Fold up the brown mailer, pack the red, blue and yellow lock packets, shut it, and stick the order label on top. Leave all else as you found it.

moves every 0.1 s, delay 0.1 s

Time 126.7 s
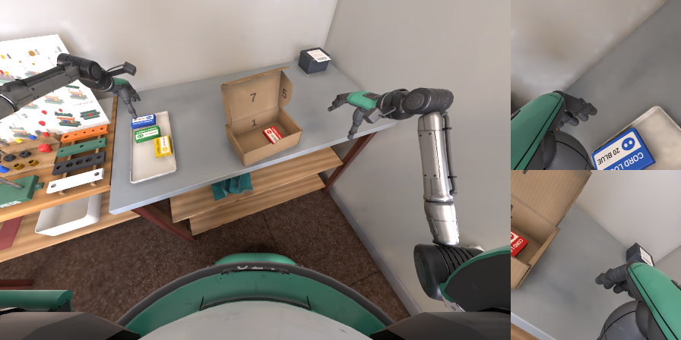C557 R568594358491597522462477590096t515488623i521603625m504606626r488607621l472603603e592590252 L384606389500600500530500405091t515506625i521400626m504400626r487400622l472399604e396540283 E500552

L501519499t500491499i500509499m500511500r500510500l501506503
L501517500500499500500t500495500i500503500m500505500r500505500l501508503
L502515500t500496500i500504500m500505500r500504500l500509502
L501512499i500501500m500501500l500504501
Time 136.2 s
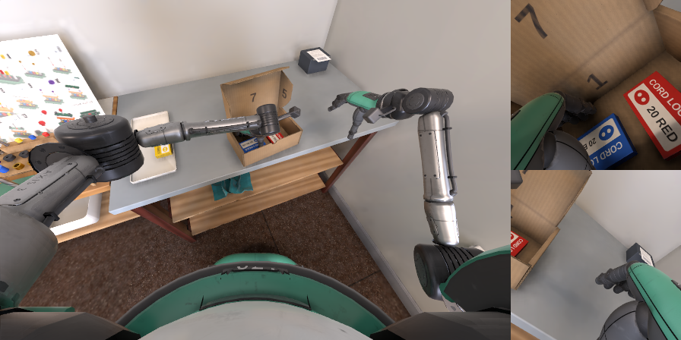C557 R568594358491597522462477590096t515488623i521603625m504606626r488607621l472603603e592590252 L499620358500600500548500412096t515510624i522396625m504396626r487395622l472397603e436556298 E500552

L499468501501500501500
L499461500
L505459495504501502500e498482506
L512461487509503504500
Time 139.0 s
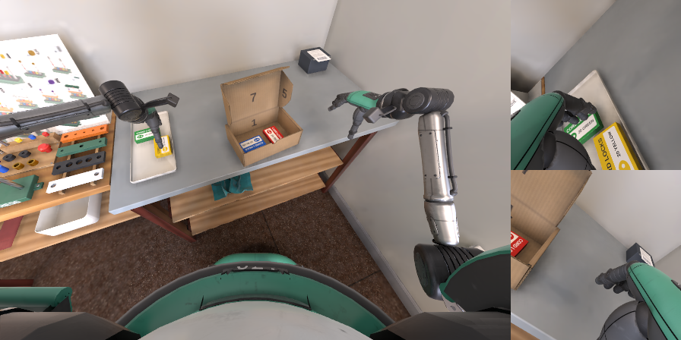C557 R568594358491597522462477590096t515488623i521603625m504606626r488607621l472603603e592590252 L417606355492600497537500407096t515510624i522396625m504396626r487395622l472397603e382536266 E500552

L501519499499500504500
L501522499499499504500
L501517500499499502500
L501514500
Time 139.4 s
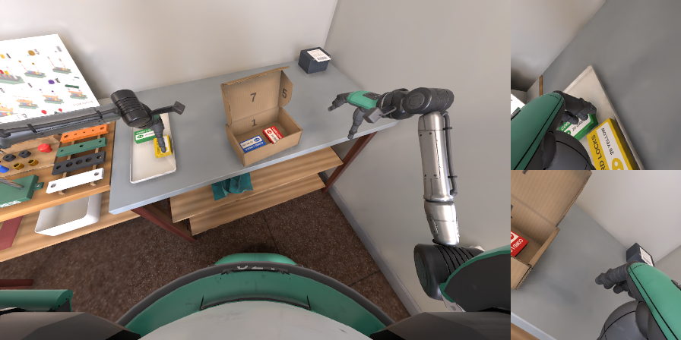C557 R568594358491597522462477590096t515488623i521603625m504606626r488607621l472603603e592590252 L417613355487599495538500407096t515510624i522396625m504396626r487395622l472397603e384539269 E500552

L500511499
L500507496
L502503494501500499500
L502502494502500497500
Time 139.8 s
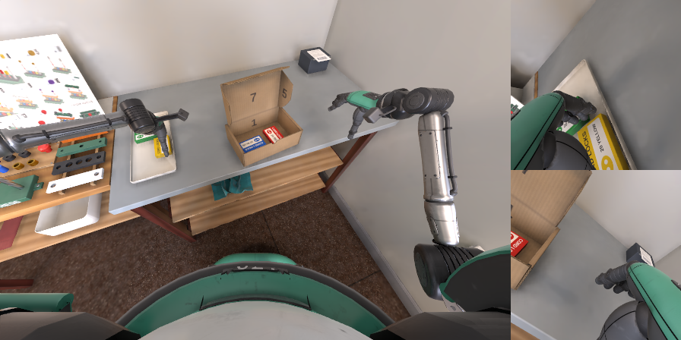C557 R568594358491597522462477590096t515488623i521603625m504606626r488607621l472603603e592590252 L417617354487599495538500407096t515510624i522396625m504396626r487395622l472397603e385540269 E500552

L501502495502500494500
L500504497503500492500i499500500
L499505498503500491500
L499503500502500494500
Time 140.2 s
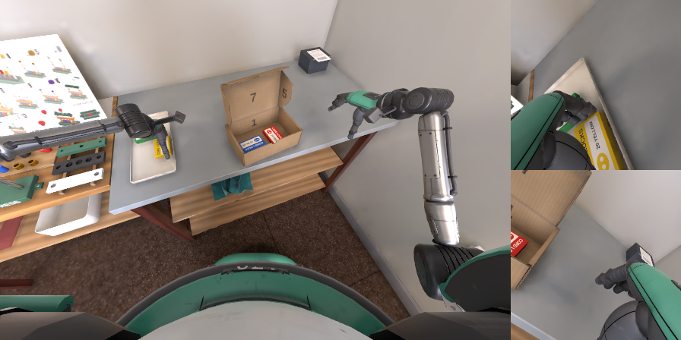C557 R568594358491597522462477590096t515488623i521603625m504606626r488607621l472603603e592590252 L418618353496600499538500407096t515510624i521396625m504396626r487395622l472397603e382540265 E500552

hold
hold
hold
Lt500493501i500505501m500505500r500505500l500504502
Lt500487501i500511501m500510500r500510500l500508504
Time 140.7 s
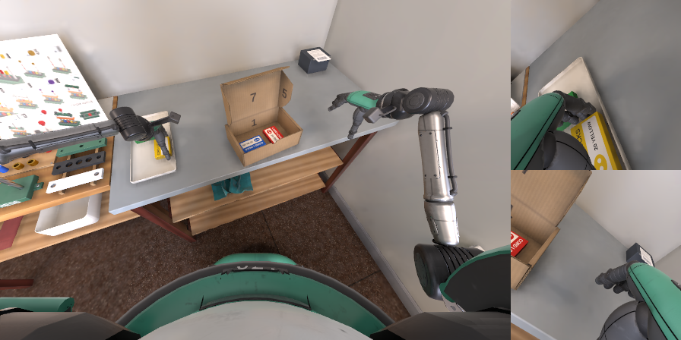C557 R568594358491597522462477590096t515488623i521603625m504606626r488607621l472603603e592590252 L418619353500600500538500407096t515510624i521396625m504396626r487395622l472397603e382540264 E500552

Lt500487500i500512500m500511499r500511500l500508504
Lt500497500i500505500m500506500r500511500l500506503
Lt499496501i500498500m500498500r500499500l500501500
Lt498491502i500500501m501498500r501500500
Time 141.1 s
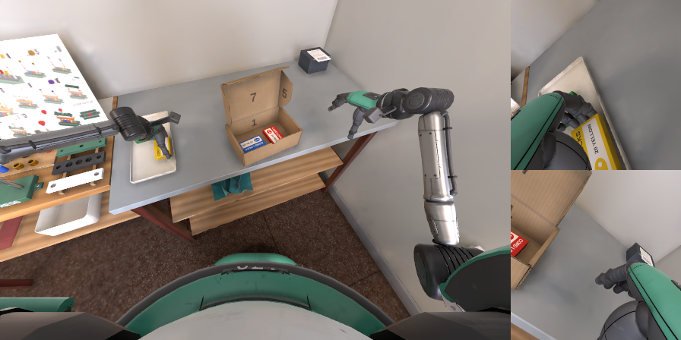C557 R568594358491597522462477590096t515488623i521603625m504606626r488607621l472603603e592590252 L418619353500600500538500407085t516504624i521404625m503403625r487403622l472405607e382540264 E500552

Lt498485502i500502501m501499500
Lt499488502i500505501r500501500
Lt500489501i500507501m500505500l500498499
Lr500503501
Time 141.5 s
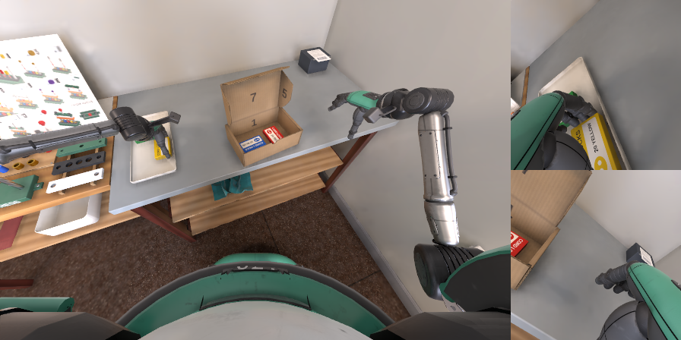C557 R568594358491597522462477590096t515488623i521603625m504606626r488607621l472603603e592590252 L418619353500600500538500407086t515502625i521402625m504400625r488400621l473408608e382540264 E500552

hold
hold
L500489499r500502500
L500477499
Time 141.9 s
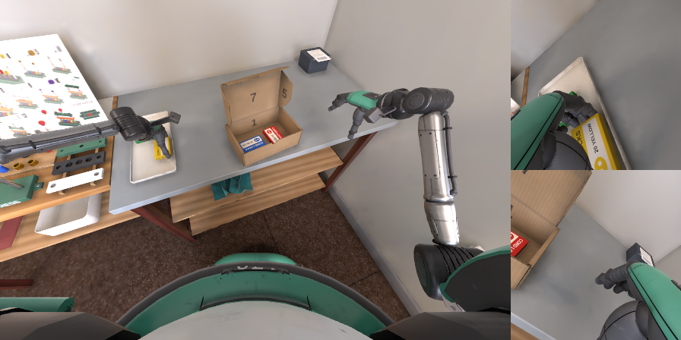C557 R568594358491597522462477590096t515488623i521603625m504606626r488607621l472603603e592590252 L418619353500600500538500407085t515503625i521403626m504402625r488401622l473409608e382540264 E500552

L501466499
L504462497501500500500
L518462490503501501500e496489494
L533467481505501502500e498491498
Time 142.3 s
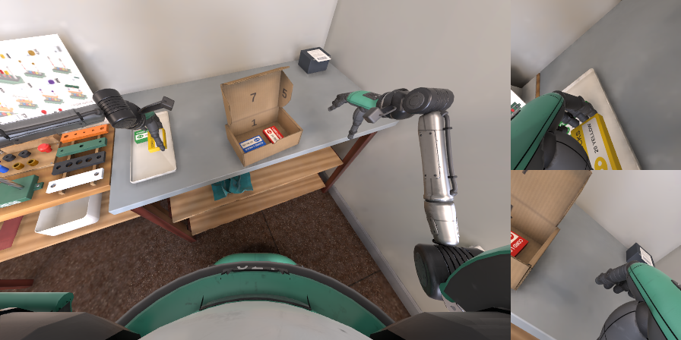C557 R568594358491597522462477590096t515488623i521603625m504606626r488607621l472603603e592590252 L419605352500600501538501407085t515503625i521403626m504402625r487401621l473409608e380537261 E500552

L546478474506501503500e502497505
L553489470507501503500e506504512
L556494469508502503500e511507519
L556496469508502503500e514509525
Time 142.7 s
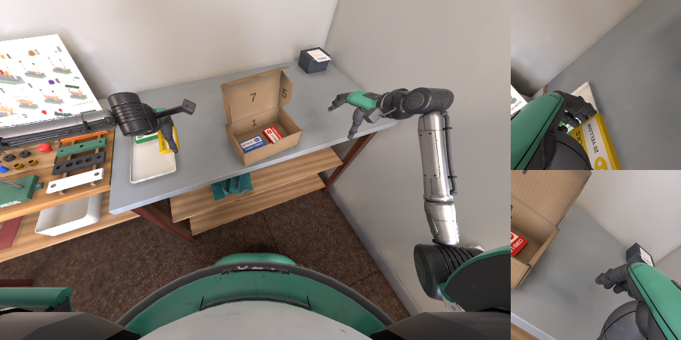C557 R568594358491597522462477590096t515488623i521603625m504606626r488607621l472603603e592590252 L441597340495599512536513408085t515503625i521403626m504402625r487401621l473409608e382536265 E500552

L556496470508502503500e523512533
L557496472508501503500e530515539
L559496482507501502500e542515545
L561497494505500502500e552515547
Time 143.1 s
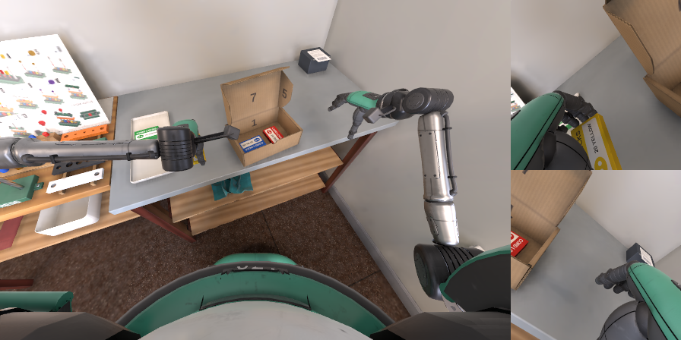C557 R568594358491597522462477590096t515488623i521603625m504606626r488607621l472603603e592590253 L465595330492597524533525409085t515503625i521403626m504402625r487401621l473409608e394542280 E500552

L560498509e558513543
L559498520501499500500e558510535
L557499527500498500500e558507528
L555499529e558505522
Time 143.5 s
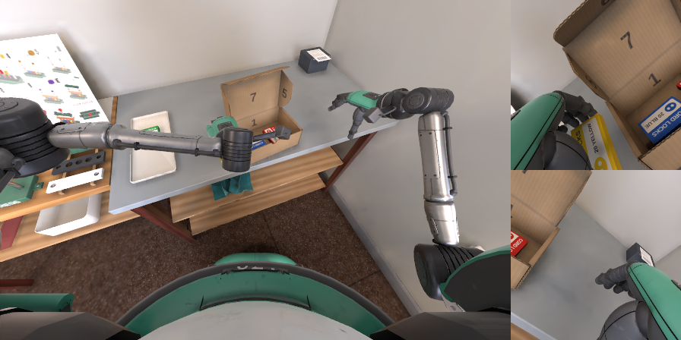C557 R568594358491597522462477590096t515488623i521603625m504606626r488607621l472603603e592590252 L489595337490596526535528410085t515503625i521403626m504402625r487401621l473408608e418546296 E500552

L555499530500499500500e557503517
L553500531500499499500e556502512
L547501536497497497500e551500507
L538504541493496496500e546500503
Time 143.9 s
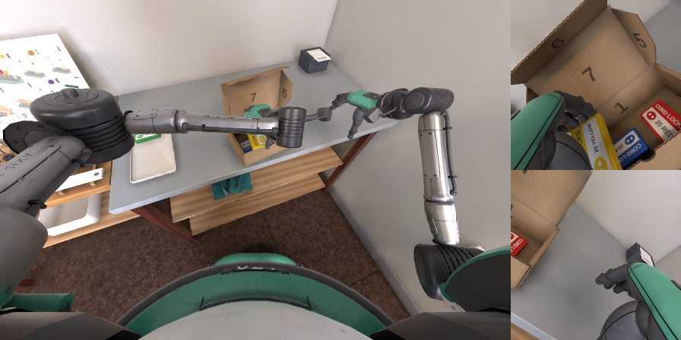C557 R568594358491597522462477590096t515488623i521603625m504606626r488607621l472603603e592590252 L508595348489596524537527411085t515503625i521403626m504402625r487401621l473408608e436547301 E500552

L529507545488494494500e543499500
L522509546486494493500e542498497
L513517537488495493500
L507525525492497494500
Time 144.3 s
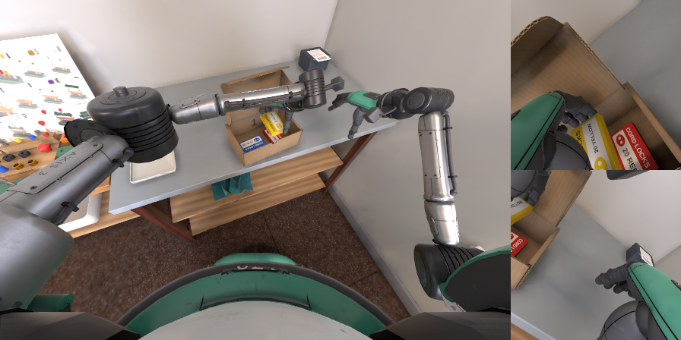C557 R568594358491597522462477590096t515488623i521603625m504606626r488607621l472603603e592590252 L520598365495600507546508411085t515503625i521403626m504402625r487401621l473408608e455546301 E500552

L502528513495498496500
L499524507
L498522503
L498519501
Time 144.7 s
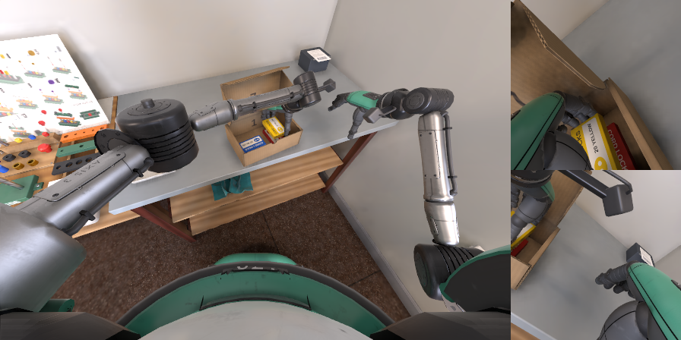C557 R568594358491597522462477590096t515488623i521603625m504606626r488607621l472603603e592590252 L521609370500600500548500412085t515503625i521403626m504402625r487401621l473408608e464550299 E500552

L499518500
L500516500
L500510500
hold
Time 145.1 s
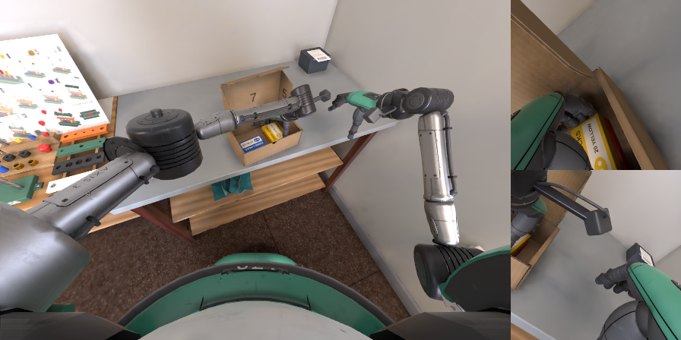C557 R568594358491597522462477590096t515488623i521603625m504606626r488607621l472603603e592590252 L521616370500600500548500412085t515503625i521403626m504402625r487401621l473408608e465553297 E500552

L499501500t501489501i500504501m499503501r501503501
hold
Lt501491501i500503501m500502501r500502500
Lt500497500i500502500m500501499r500501500l500499500
Lt500501500i500500499m501500499r500499500
Lt500501500i500499500m500499499r500498500
